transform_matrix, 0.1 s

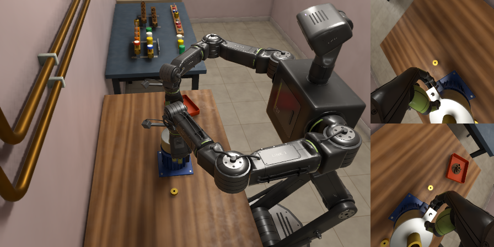R 469 -193 957, -9 60 -79, -5 -80 -60, 29, tips 15 25 124, 24 69 125, 6 69 125, -10 40 66, -21 39 59. L 473 -44 943, -7 -62 -78, 6 -79 61, 35, tips 13 -19 125, 24 -69 125, 6 -69 125, -10 -40 66, -22 -39 60. Base. Camera 552 734 1772, -11 -74 -66, -99 13 2
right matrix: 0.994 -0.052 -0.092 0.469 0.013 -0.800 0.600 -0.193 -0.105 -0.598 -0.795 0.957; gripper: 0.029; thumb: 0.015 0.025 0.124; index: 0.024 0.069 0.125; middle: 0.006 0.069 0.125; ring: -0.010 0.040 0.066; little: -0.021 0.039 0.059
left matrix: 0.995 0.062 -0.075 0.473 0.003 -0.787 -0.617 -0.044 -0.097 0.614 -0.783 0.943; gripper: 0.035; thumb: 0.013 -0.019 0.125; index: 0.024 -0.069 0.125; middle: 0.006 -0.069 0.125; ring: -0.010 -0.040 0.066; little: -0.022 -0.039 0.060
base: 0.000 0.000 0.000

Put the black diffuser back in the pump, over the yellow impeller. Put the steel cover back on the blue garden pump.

right matrix: 0.994 -0.053 -0.092 0.470 0.013 -0.800 0.600 -0.194 -0.105 -0.598 -0.795 0.952; gripper: 0.028; index: 0.023 0.068 0.125; middle: 0.006 0.067 0.124; ring: -0.010 0.040 0.067
left matrix: 0.995 0.064 -0.082 0.470 0.002 -0.801 -0.599 -0.046 -0.103 0.596 -0.796 0.935; gripper: 0.018; thumb: 0.017 -0.034 0.124; middle: 0.006 -0.068 0.125; ring: -0.010 -0.041 0.066; little: -0.021 -0.040 0.059
